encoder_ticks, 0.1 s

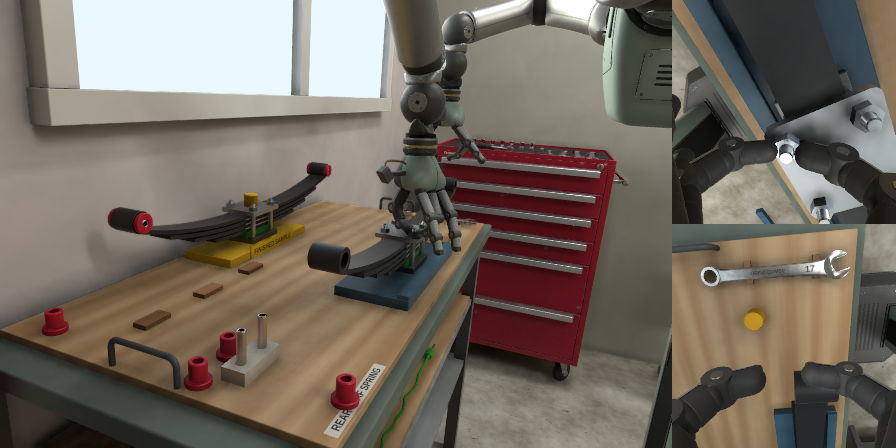R joints 117 54 -126 119 -72 7 -29, 456 -299 189, 0 -1 -100, -100 0 0, 23, tips 0 -21 128, 23 98 133, 0 20 131, -23 102 129. L joints 98 27 -119 120 -67 -4 -31, 399 128 99, -4 3 -100, 86 -51 -5, 11, tips 0 17 129, 23 -81 144, 0 -12 131, -23 -78 145. Torso joints 807. Base. Camera 183 967 343, 39 -88 -26, -91 -42 5
3377,2665,620,3397,1233,2129,1715,23,0,-21,128,23,98,133,0,20,131,-23,102,129,3166,2360,698,3413,1289,2007,1693,11,0,17,129,23,-81,144,0,-12,131,-23,-78,145,807,0,0,2048

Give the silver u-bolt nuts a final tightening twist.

3377,2665,620,3397,1233,2129,1714,23,0,-22,129,23,102,129,0,20,131,-23,102,130,3165,2358,698,3411,1290,2007,1688,14,0,17,129,23,-84,142,0,-14,131,-23,-78,145,807,0,0,2048
